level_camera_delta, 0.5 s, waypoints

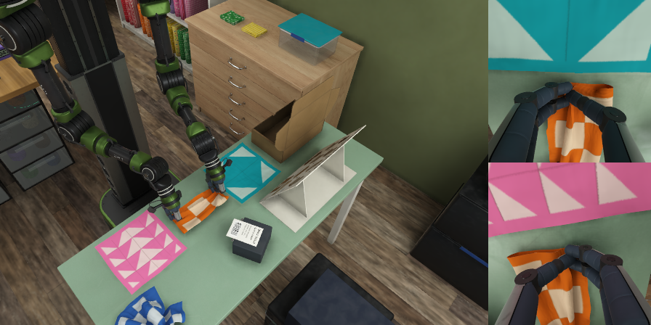R -243 1189 715, 0 100 0, -64 1 76, 0, tips 0 0 140, 12 2 143, -12 5 144. L -85 1188 844, 0 100 0, 65 -1 -76, 0, tips 0 3 141, 12 -5 144, -12 -6 144. Base. Camera 1204, 2 77 64, 100 -2 0

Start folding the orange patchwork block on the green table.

R496500505500500500518t500481506i500515504m500512502 L496500505500500500518t500516505i500488503m500489503 B500500500
